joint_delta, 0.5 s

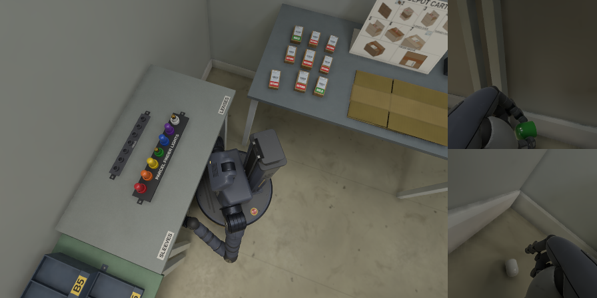R joints 23 24 115 75 -40 -31 13, -9 -805 59, -14 -28 -95, -51 -80 31, 71, tips 16 -11 123, 15 106 124, 6 44 75, -10 39 64, -21 38 58. L joints 11 34 -38 134 7 -55 71, 457 40 268, 29 -62 -73, -95 -6 -32, 12, tips 16 -27 124, 16 -63 126, 7 -45 63, -11 -43 56, -22 -42 51. Torso joints 22. Base. Camera 143 249 1777, -9 -33 -94, -96 27 0

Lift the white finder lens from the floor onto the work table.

R525542534480474485544471t500521501i500481502m500500500r500501502l500500500 L500500500500500500500488t501488497i501511497m500500500r500501500l501501500 B500500500
